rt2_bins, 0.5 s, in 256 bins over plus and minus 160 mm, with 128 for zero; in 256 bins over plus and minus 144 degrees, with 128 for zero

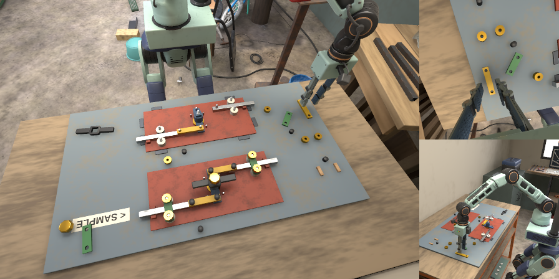R 439 439 68, 0 0 -100, 3 -100 0, 35. Base. Camera 863 -27 615, -51 12 -85, 20 98 2

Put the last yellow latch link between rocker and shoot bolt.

0 128 128 106 128 128 128 190 128 128 128
